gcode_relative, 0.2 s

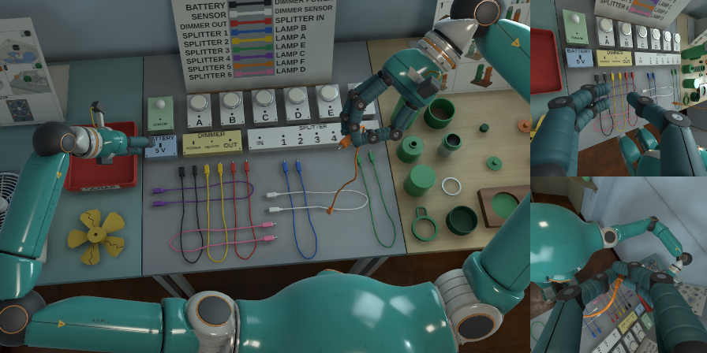R 314 -26 587, -47 70 -54, 49 71 50, 0, tips 0 -9 145, 12 0 143, -12 12 147. L 480 366 277, 32 -47 -82, -16 -88 44, 21, tips 0 19 145, 12 -18 147, -12 -18 147. Base. Camera -16 144 1270, 37 -4 -93, -9 -100 0

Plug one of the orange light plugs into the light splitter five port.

T2 G91 G1 X0.0 Y0.0 Z0.0 A0.0 B0.0 C0.0 S21.1
